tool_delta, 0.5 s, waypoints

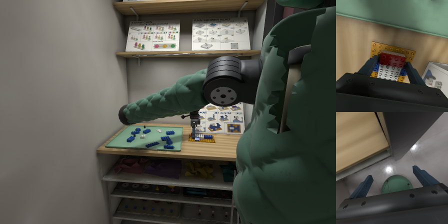R 586 447 780, 11 94 32, 95 0 -32, 110. L 193 435 1180, 0 100 2, 16 -2 99, 76. Base. Camera 472, 0 22 98, 100 0 0

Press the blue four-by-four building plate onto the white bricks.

R500500500 L513497476501500497500 B500500500
